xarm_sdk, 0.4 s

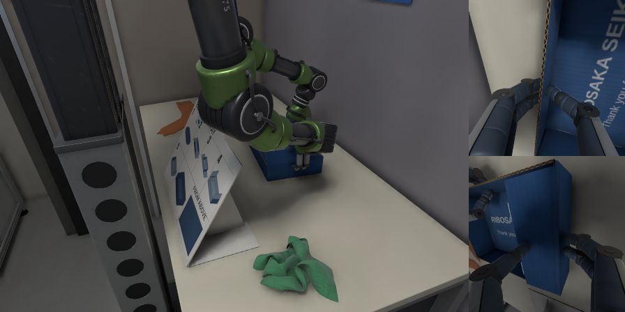R 429 100 72, 6 46 -89, -6 -88 -46, 48, tips 0 -34 145, 12 32 147, -12 32 147. L 538 246 44, 21 -3 -98, -97 8 -21, 0, tips 0 6 146, 12 -8 146, -12 -8 147. Base. Camera 0 -667 625, 23 81 -53, 95 -30 -4
right.set_servo_cartesian([428.6, 99.6, 71.6, -152.4, -1.6, -4.9])
right.set_gripper_position(327)
right.move_thumb(0.0, -33.8, 145.2)
right.move_index(11.5, 31.9, 146.7)
right.move_middle(-11.5, 31.7, 146.7)
left.set_servo_cartesian([538.0, 246.2, 44.0, -167.7, -0.8, -94.7])
left.set_gripper_position(0)
left.move_thumb(0.0, 6.1, 145.5)
left.move_index(11.5, -8.5, 145.9)
left.move_middle(-11.5, -8.3, 146.7)
base.move(0.0, 0.0, 0.0)

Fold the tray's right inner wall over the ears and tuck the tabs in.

right.set_servo_cartesian([429.7, 103.0, 63.0, -161.7, -1.3, -5.0])
right.set_gripper_position(331)
right.move_thumb(0.0, -33.6, 145.8)
right.move_index(11.5, 32.0, 146.9)
right.move_middle(-11.5, 30.9, 146.0)
left.set_servo_cartesian([535.3, 246.5, 38.1, -168.1, -0.8, -94.6])
left.move_thumb(0.0, -5.8, 140.9)
left.move_index(11.5, 6.3, 138.6)
left.move_middle(-11.5, 9.8, 137.7)
base.move(0.0, -0.1, 0.0)
